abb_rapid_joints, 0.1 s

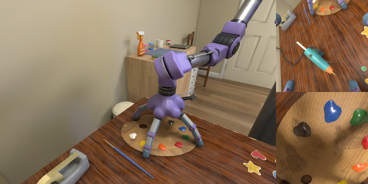R joints 33 6 60 43 -114 21, 669 -321 -2, 0 0 -100, 97 24 0, 195, tips 0 -137 158, 139 0 161, 0 139 161, -138 -1 162. L joints 29 0 74 84 -101 51, 706 52 158, 24 -78 -57, -96 -29 -1, 195, tips 0 110 179, 110 0 179, 0 -110 179, -110 0 179. Camera 1020 -82 415, -59 -64 -49, -73 68 -2
T_ROB_R: MoveAbsJ [33.2,6.0,60.0,42.6,-114.2,20.7], vmax, fine, tool0;
T_ROB_R: g_MoveTo 195.4;
T_ROB_R: Set_thumb [0.0,-137.1,158.5];
T_ROB_R: Set_index [138.5,0.1,161.3];
T_ROB_R: Set_middle [-0.3,138.5,161.3];
T_ROB_R: Set_ring [-137.8,-0.5,161.7];
T_ROB_L: MoveAbsJ [28.5,0.4,74.2,83.8,-101.2,50.9], vmax, fine, tool0;
T_ROB_L: g_MoveTo 195.4;
T_ROB_L: Set_thumb [0.0,109.8,178.8];
T_ROB_L: Set_index [109.9,0.0,178.8];
T_ROB_L: Set_middle [0.0,-109.9,178.8];
T_ROB_L: Set_ring [-109.9,0.0,178.8];

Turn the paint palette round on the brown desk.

T_ROB_R: MoveAbsJ [33.5,5.0,59.4,41.6,-113.6,3.4], vmax, fine, tool0;
T_ROB_R: Set_thumb [0.0,-137.0,158.5];
T_ROB_R: Set_index [136.8,-0.8,162.2];
T_ROB_R: Set_middle [0.0,138.1,161.8];
T_ROB_R: Set_ring [-137.0,0.5,162.1];
T_ROB_L: MoveAbsJ [28.6,0.4,74.1,83.8,-101.2,50.8], vmax, fine, tool0;
